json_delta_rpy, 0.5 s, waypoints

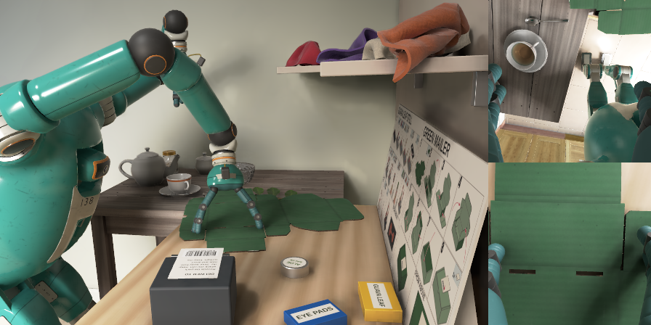R 503 -90 829, 6 -40 -91, -99 -16 1, 126, tips 0 -76 145, 12 74 147, -12 82 143. L 338 278 1109, 0 0 -100, 0 -100 0, 126, tips 0 75 145, 12 -74 147, -12 -74 147. Base. Camera 595 -1070 1192, -5 98 -21, 100 4 -4

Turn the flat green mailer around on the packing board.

{"right": {"position": {"x": 51.6, "y": -0.1, "z": -8.9}, "rotation": {"roll": -0.5, "pitch": 0.9, "yaw": 20.0}, "grip": 0.96, "thumb": {"thumb_x": 0.0, "thumb_y": 0.7, "thumb_z": 0.4}, "index": {"index_x": 0.0, "index_y": -0.1, "index_z": 0.0}, "middle": {"middle_x": 0.0, "middle_y": -20.3, "middle_z": 7.5}}, "left": {"position": {"x": 2.4, "y": 0.3, "z": 0.3}, "rotation": {"roll": 0.1, "pitch": 0.2, "yaw": 0.0}}, "base": {"forward": 0.2, "left": 0.6, "turn_left": 0.0}}
